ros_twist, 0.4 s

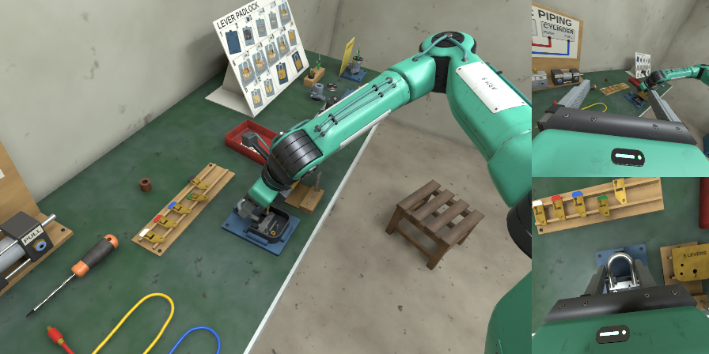R 515 -416 59, 40 -12 -91, -28 -96 1, 53. L 506 68 316, 42 -90 -7, -89 -43 15, 110. Base. Camera 410 115 675, 10 -71 -70, -98 -21 7

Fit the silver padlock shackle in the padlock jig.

right_twist: {linear: {x: 0.003, y: -0.002, z: -0.018}, angular: {x: 0.00, y: 0.00, z: 0.00}}
right_gripper: {position: 0.043}
left_twist: {linear: {x: 0.000, y: 0.000, z: 0.000}, angular: {x: 0.00, y: 0.00, z: 0.00}}
left_gripper: {position: 0.110}
cmd_vel: {linear: {x: 0.000, y: 0.000}, angular: {z: 0.000}}
